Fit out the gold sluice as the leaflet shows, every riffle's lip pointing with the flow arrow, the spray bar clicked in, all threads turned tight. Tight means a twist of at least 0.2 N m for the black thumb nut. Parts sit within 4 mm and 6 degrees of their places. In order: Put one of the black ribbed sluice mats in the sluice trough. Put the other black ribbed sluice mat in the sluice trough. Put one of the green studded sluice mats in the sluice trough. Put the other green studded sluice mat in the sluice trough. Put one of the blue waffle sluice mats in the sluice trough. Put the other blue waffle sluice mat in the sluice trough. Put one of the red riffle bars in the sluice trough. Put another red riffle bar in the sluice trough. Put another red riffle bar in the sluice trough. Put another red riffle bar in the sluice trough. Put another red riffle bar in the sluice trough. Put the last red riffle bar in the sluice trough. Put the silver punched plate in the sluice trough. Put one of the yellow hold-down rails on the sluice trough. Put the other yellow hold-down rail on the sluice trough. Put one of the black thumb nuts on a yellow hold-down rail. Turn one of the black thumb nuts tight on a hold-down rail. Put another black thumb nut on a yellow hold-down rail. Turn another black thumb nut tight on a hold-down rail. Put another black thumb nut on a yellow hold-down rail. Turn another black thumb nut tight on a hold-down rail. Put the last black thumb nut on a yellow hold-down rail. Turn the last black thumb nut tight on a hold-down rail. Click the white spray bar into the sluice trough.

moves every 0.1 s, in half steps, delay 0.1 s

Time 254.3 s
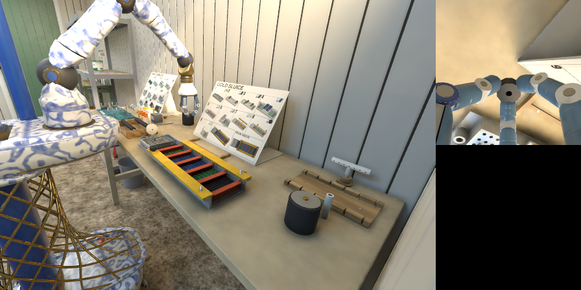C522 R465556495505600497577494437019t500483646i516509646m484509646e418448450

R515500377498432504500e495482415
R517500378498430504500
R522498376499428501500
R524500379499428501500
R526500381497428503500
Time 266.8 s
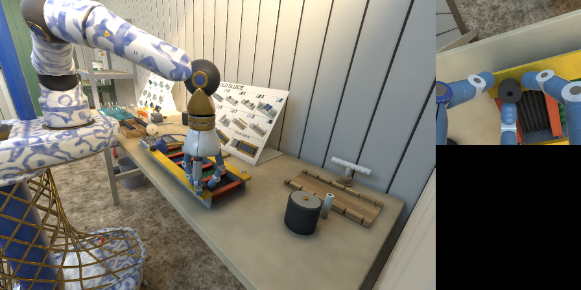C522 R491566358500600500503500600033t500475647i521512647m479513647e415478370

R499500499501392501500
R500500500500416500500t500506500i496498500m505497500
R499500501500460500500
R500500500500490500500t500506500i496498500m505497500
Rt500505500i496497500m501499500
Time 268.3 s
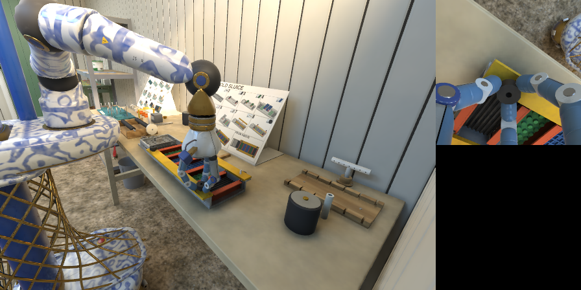C522 R491566358500600500431500572020t500483646i516509646m484510647e414482367

R500498500499590499500e503486509
R500498500500608500500i489494494m513490493
R500498500500610500500t500510495i486494493m514490492
R500498500500608500500t500512495i485493492m515488491
R500498500501608499500t500512494i484493491e505486512
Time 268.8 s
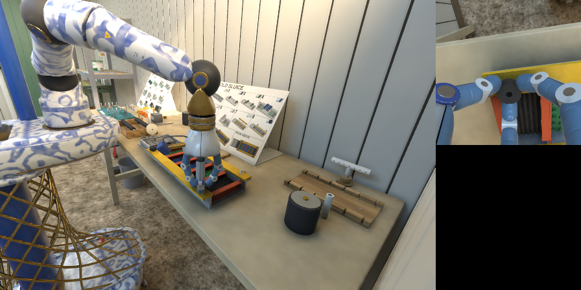C522 R491566358500600500508500600020t500483646i516509646m485510647e415478370

R500498500501608499500m515488491
R501498499500608500500
R501498499500608500500
R501498499499610499500e508486517
R501498499499608499500
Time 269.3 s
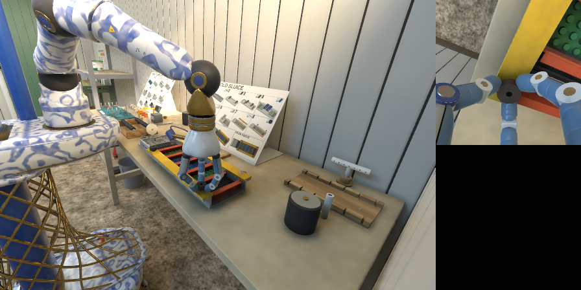C522 R491566358500600500589500545019t500483646i516508646m485510646e417474374

R501498499500608500500
R501498499501608499500
R501498499500610497500e509488516
R501498499499608499500i484495492
R501498499500608500500
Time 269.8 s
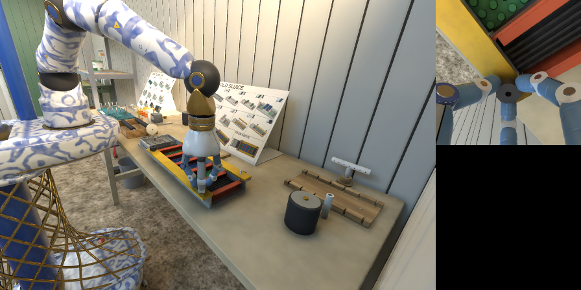C522 R491566358500600500585500447019t500482646i516508646m485509646e420471379

R501496499500608500500
R501498499499610499500
R501498499499608499500e509492519
R501496499500608497500
R500498497500608497500
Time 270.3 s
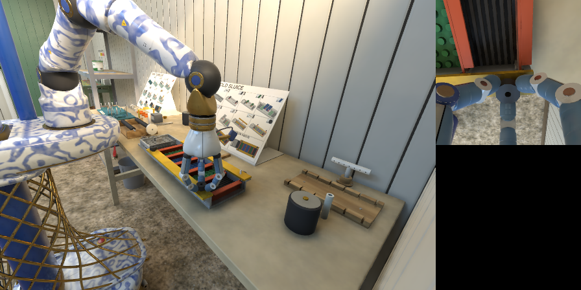C522 R491566358500600500499500400019t500482646i515508645m484509647e424468385

R501498499499610499500
R501498499500608500500
R500498500499608499500e511496520
R500498500499608499500t500513494i487493493
R500498500499608499500
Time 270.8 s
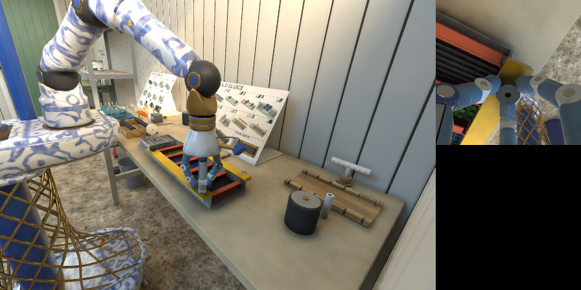C522 R491566358500600500414500449020t500482646i515509645m483509647e427467391

R500498500500608500500
R500496500500602500500
R501498499499564499500
hold
hold
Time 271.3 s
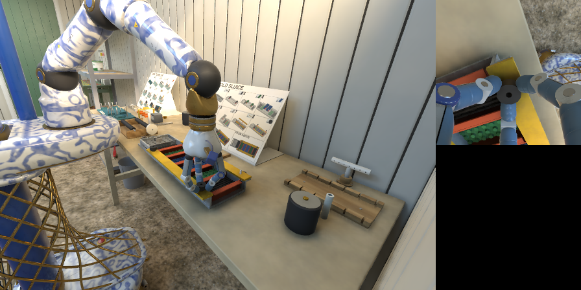C522 R491567358500600500403500526019t500483646i515509646m484509647e430467397

R500498500500500500500
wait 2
Rt500508497i491495496m511493495
Rt500503499i497498499m504497499
Rt500499500i501500500m499500500
Ri501501500m499500500
Rt500498499i501501499m499501499
Rt500498499i502501499m498501499
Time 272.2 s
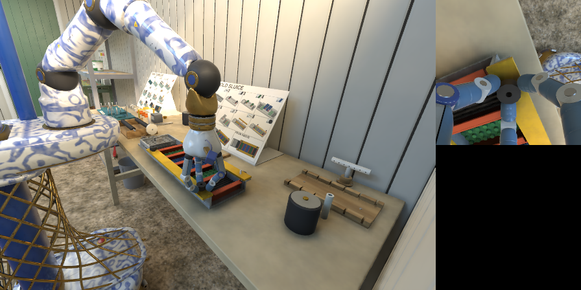C522 R491566358500600500403500526024t500481646i517511646m482511647e430467398

Rt500496500i503502500m497502500
Ri502501500m497501500
Ri502501501
Rt500498501
R500498500500492500500
R500498500500454500500i501500500
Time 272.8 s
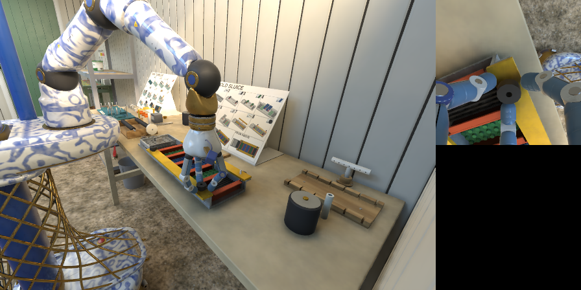C522 R491566358500600500403500525031t500477647i520512647m479512647e430467398

R500500500500416500500t500499500e487500477
R500500500500398503500
R500498500500394503500
R500500500500394500500
R499500499500394500500e484500471
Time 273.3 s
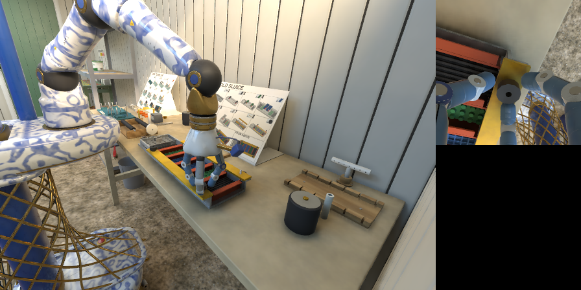C522 R491566358500600500416500446033t500475647i521512646m478512647e428467393

R499500499500394500500
R500500500501394501500
R500500500500394503500
R500500500499394501500e485508475
R499500501500394500500
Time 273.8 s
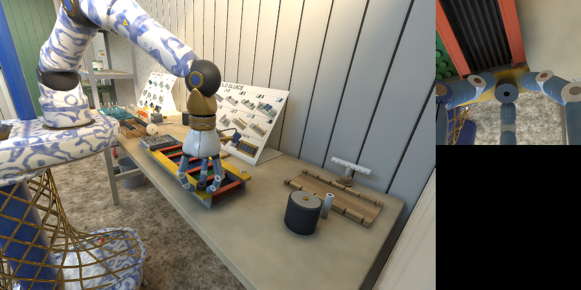C522 R491566358500600499501499400033t500475647i521512646m478512647e424468387

R500498500501394501500
R500498500501394501500
R500500500501394501500
R499502499500394500500e488512475
R500500500500394500500
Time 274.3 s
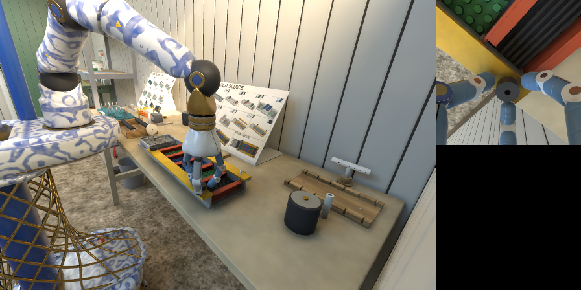C522 R491566358500600500585500447033t500475647i521512646m478512647e421470381

R499500501499394501500
R500500500499394501500e491514478
R500500500500394503500
R500500500501394501500
R500500500500394500500
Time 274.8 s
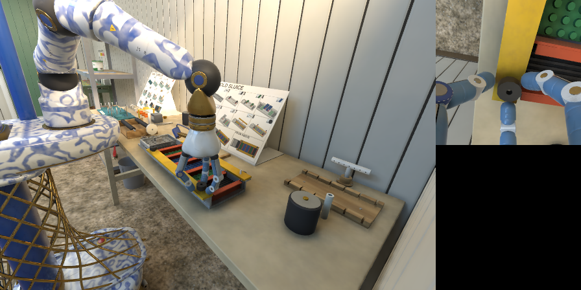C522 R491566358499600500590501543033t500475647i521512646m478512647e418473375

R500500500500394500500e489518480
R499500501499394501500
R500500500500394500500
R501500501500394500500
R500500500500400500500t500503500i498499500m503499500e494518484
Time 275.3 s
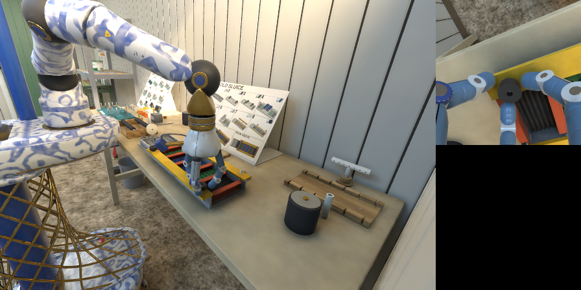C522 R491566358500600500512500599033t500475647i521512646m478512647e415477370

R499500501500438500500t500506500i496498500m505497500
R499500501500478500500
Rt500506500i496497500m505497500
Ri496497500m505498500
Rt500503499i497498499m504498498
Rt500507496i491495495m510494494
